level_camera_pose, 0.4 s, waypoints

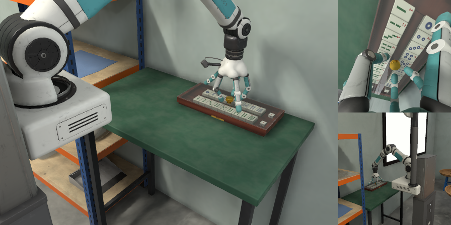R 223 553 1021, 1 100 -1, 92 -1 38, 50, tips 0 -33 147, 112 -36 130, 19 26 147, -19 26 147, -113 -37 129. Base. Camera 612, 0 52 85, 100 -1 0
R556638505501600499592499538050t500500500i500500500m500500500r500500500l500500500 B500500500

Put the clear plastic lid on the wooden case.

R552617500501600499592499538052i502499498m501501500l501501501
